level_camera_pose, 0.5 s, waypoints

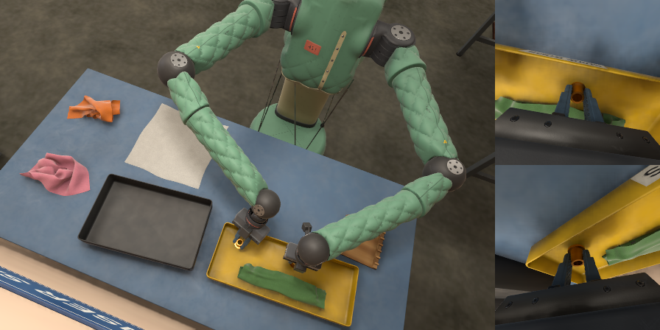R 74 1053 234, -30 88 -36, 77 0 -64, 22. L 262 1056 173, 0 100 0, 94 0 -33, 22. Base. Camera 1089, 8 89 45, 100 -9 0
R518763308470588464577500436022 L566764293500600500594500467022 B500500500

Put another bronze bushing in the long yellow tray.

R518764309470588464577500436015 L566764293500600500594500467016
